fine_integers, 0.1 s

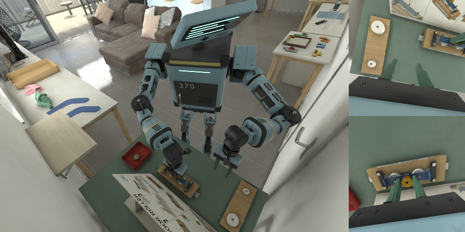R 559 -8 66, 1 -1 -100, 37 93 0, 30. L 521 205 127, 34 -15 -93, -41 -91 0, 50. Base. Camera 891 150 877, -65 -25 -72, -27 96 -9
55931,-784,6558,5893,30720,-55,2955,52072,20543,12735,29397,-6365,5626,4991,0,0,0

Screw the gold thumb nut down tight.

55912,-768,6549,5917,30718,-60,0,52089,20517,12746,29396,-6364,5628,4991,1,-2,1
